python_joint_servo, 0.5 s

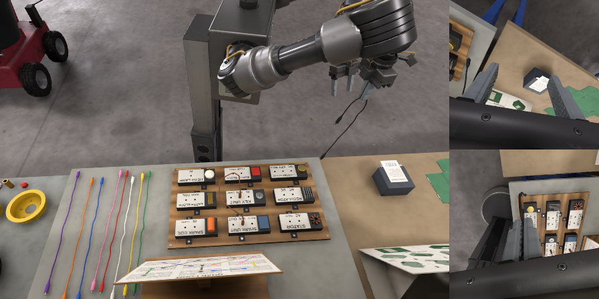R joints 132 20 -114 111 -68 33 -25, 470 -148 443, 0 0 -100, 42 -91 0, 2. L joints 106 22 -110 123 -56 -10 134, 464 75 280, 20 -28 -94, 82 58 0, 70. Torso joints 905. Base. Camera 161 -914 1032, -12 60 -79, 98 21 0
right.servo_j([2.298, 0.346, -1.991, 1.942, -1.180, 0.580, -0.442])
right.gripper.move(0.002)
left.servo_j([1.845, 0.381, -1.927, 2.155, -0.976, -0.168, 2.347])
left.gripper.move(0.070)
torso.move(0.905)
base.move(0.000, 0.000, 0.000)

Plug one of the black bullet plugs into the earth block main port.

right.servo_j([2.307, 0.358, -1.981, 1.970, -1.180, 0.576, -0.423])
right.gripper.move(0.000)
left.servo_j([1.853, 0.374, -1.924, 2.177, -0.983, -0.178, 2.373])
left.gripper.move(0.069)
base.move(-0.011, 0.000, -0.017)
